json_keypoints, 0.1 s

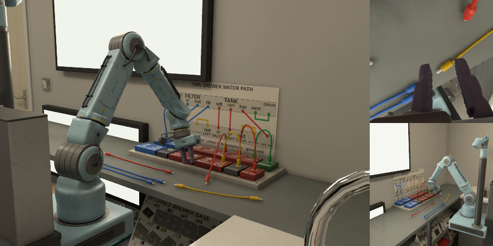R 461 -109 73, -18 -36 -91, -7 -92 38, 27. Base. Camera -575 -856 474, 79 58 -19, 59 -81 2
{"arm": {"points": [482.8, -65.5, 182.4, 462.3, -87.2, 63.9, 459.2, -130.4, 81.5]}, "base": [0.0, 0.0, 0.000]}

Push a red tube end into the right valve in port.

{"arm": {"points": [483.1, -88.5, 172.7, 459.8, -110.1, 54.7, 455.9, -153.2, 72.6]}, "base": [0.0, 0.1, 0.000]}
